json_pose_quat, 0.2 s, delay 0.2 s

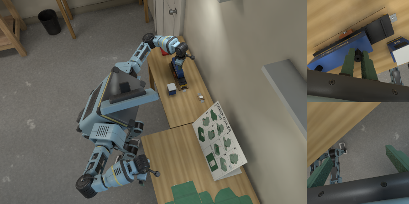R 349 -421 200, 0 0 -100, 0 -100 0, 110. L 434 438 140, 0 0 -100, -25 -97 0, 15. Base. Camera 535 -773 1645, -14 50 -86, 98 20 -4
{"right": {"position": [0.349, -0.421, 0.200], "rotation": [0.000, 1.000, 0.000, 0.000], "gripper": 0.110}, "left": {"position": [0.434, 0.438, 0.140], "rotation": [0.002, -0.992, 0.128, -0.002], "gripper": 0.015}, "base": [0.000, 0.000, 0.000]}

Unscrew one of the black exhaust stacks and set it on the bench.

{"left": {"position": [0.459, 0.384, 0.130], "rotation": [0.004, -0.939, 0.345, -0.002], "gripper": 0.000}}
